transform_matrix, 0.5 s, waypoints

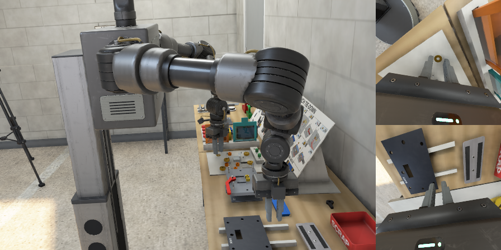R 440 -278 95, 0 0 -100, 100 1 0, 16. L 344 360 25, 0 0 -100, 70 71 0, 26. Base. Camera 232 -1069 637, -1 95 -32, 100 -1 -6
right matrix: -0.005 1.000 0.000 0.440 1.000 0.005 0.002 -0.278 0.002 0.000 -1.000 0.095; gripper: 0.016
left matrix: -0.711 0.703 -0.003 0.344 0.703 0.711 -0.003 0.360 0.000 -0.005 -1.000 0.025; gripper: 0.026
base: 0.000 0.000 0.000

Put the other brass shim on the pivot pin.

left matrix: -0.711 0.703 -0.002 0.344 0.703 0.711 -0.004 0.360 -0.001 -0.004 -1.000 0.010
